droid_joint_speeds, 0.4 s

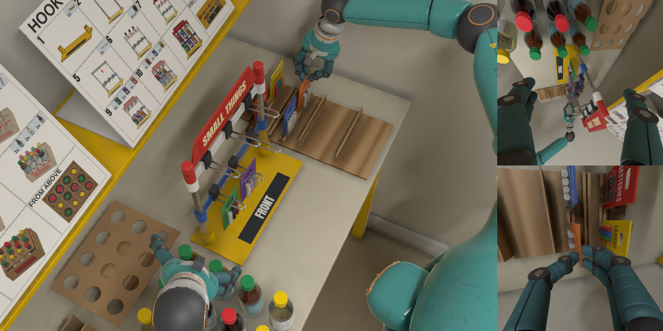R joints 79 80 -84 68 107 -62 1, 548 -506 121, 23 7 -97, 97 0 23, 0, tips 0 -9 147, 12 8 148, -12 8 148. L joints 88 73 -60 116 -84 57 67, 481 94 303, 36 -54 -76, 93 12 35, 126, tips 0 75 145, 12 -74 147, -12 -74 147. Torso joints 481. Base. Camera 171 353 1208, 30 -44 -85, -88 -48 -6

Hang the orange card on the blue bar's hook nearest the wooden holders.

[0.10, 0.08, 0.05, 0.06, -0.02, -0.15, 0.03, 1.00, 0.000, 0.031, -0.020, 0.000, -0.020, -0.016, 0.000, -0.020, -0.015, 0.00, 0.00, 0.00, 0.00, 0.00, 0.00, 0.00, 0.00, 0.000, 0.000, 0.000, 0.000, 0.000, 0.000, 0.000, 0.000, 0.000, 0.000, 0.000, 0.000, 0.000]
